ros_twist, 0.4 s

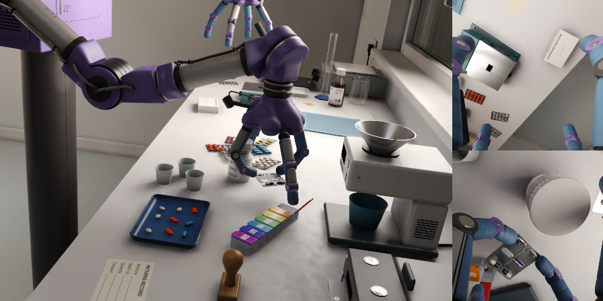R 716 -219 43, 1 0 -100, 81 59 1, 45, tips 0 -34 164, 130 0 169, 0 31 163, -131 0 169. L 444 406 231, 0 0 -100, 0 -100 0, 195, tips 0 110 179, 110 0 179, 0 -110 179, -110 0 179. Camera 901 -1203 478, -26 90 -36, 95 31 9

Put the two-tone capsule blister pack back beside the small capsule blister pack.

right_twist: {linear: {x: -0.003, y: 0.004, z: -0.001}, angular: {x: 0.00, y: 0.02, z: 0.03}}
right_gripper: {position: 0.030}
right_thumb: {thumb_x: 0.000, thumb_y: 0.000, thumb_z: 0.000}
right_index: {index_x: 0.000, index_y: 0.000, index_z: 0.000}
right_middle: {middle_x: 0.000, middle_y: 0.000, middle_z: 0.000}
right_ring: {ring_x: 0.000, ring_y: 0.000, ring_z: 0.000}
left_twist: {linear: {x: 0.000, y: 0.000, z: 0.000}, angular: {x: 0.00, y: 0.00, z: 0.00}}
left_gripper: {position: 0.195}
left_thumb: {thumb_x: 0.000, thumb_y: 0.000, thumb_z: 0.000}
left_index: {index_x: 0.000, index_y: 0.000, index_z: 0.000}
left_middle: {middle_x: 0.000, middle_y: 0.000, middle_z: 0.000}
left_ring: {ring_x: 0.000, ring_y: 0.000, ring_z: 0.000}
